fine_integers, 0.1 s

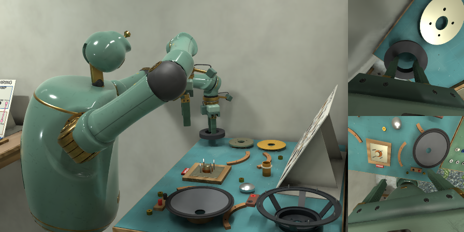R 405 -75 264, 0 0 -100, 0 -100 0, 110. L 530 407 58, 0 -1 -100, 13 -99 1, 38. Base. Camera 364 -1326 616, 0 96 -27, 100 -2 -7
40519,-7527,26365,31408,5,-35,11000,53003,40750,5772,31280,2020,-47,3842,0,0,0

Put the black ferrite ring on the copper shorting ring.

40463,-7572,26371,31415,6,-17,11000,52705,38500,9427,31381,1477,21,4206,0,0,0
